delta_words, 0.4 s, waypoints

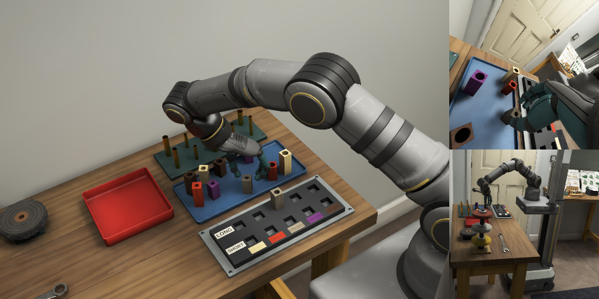R -19 796 813, 0 100 0, 99 0 -14, 28, tips 13 19 105, 20 60 105, 6 60 105. Base. Camera 1673, -6 67 74, 100 8 0

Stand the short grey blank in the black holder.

R down 15 tipaway 0 close 13t500508500i500495500m500493500 B500500500
